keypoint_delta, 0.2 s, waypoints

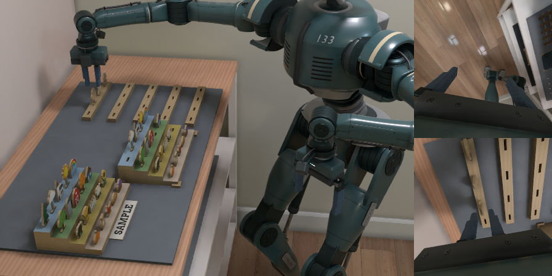R -396 1026 2000, 1 100 0, 99 -1 -13, 26. L 239 999 1320, 0 100 0, -64 0 77, 110. Base. Camera 1129, -1 53 85, 100 2 0

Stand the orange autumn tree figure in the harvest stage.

R497505500498500503498500500 L500500500
